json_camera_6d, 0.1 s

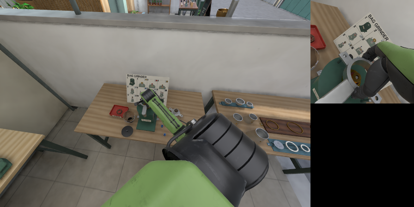R -73 -10 802, 8 55 83, -35 -77 54, 74, tips 13 3 124, 24 92 126, 6 93 125, -11 43 56. Base. Head -40 53. Camera 893, 0 -60 -80
{"arm": {"position": [-0.073, -0.010, 0.802], "rotation": [-0.935, 0.331, -0.130, -0.346, -0.765, 0.543], "gripper": 0.074, "thumb": [0.013, 0.003, 0.124], "index": [0.024, 0.092, 0.126], "middle": [0.006, 0.093, 0.125], "ring": [-0.011, 0.043, 0.056]}, "base": [0.000, 0.000, 0.000], "head": [-0.699, 0.929]}

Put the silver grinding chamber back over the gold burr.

{"arm": {"position": [-0.072, -0.001, 0.808], "rotation": [-0.935, 0.328, -0.132, -0.344, -0.760, 0.552], "gripper": 0.059, "thumb": [0.019, 0.059, 0.109], "index": [0.022, 0.062, 0.123], "middle": [0.006, 0.066, 0.120], "ring": [-0.010, 0.042, 0.056]}, "base": [0.000, 0.000, 0.000], "head": [-0.696, 0.929]}
